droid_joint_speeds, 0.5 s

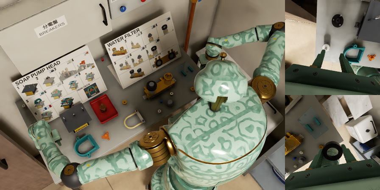R joints 106 60 -125 120 -119 77 -124, 382 -288 140, -1 0 -100, -31 -95 0, 56. L joints 56 80 -66 74 114 -88 19, 393 607 129, 0 0 -100, 0 -100 0, 46. Torso joints 377. Base. Camera -229 424 1502, 42 -21 -88, -49 -87 -2

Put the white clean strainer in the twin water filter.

[0.00, 0.00, 0.00, 0.00, 0.00, 0.00, 0.00, 0.58, -0.10, -0.04, -0.01, -0.22, -0.01, 0.16, -0.25, 0.58, 0.000, 0.000, 0.000, 0.000]
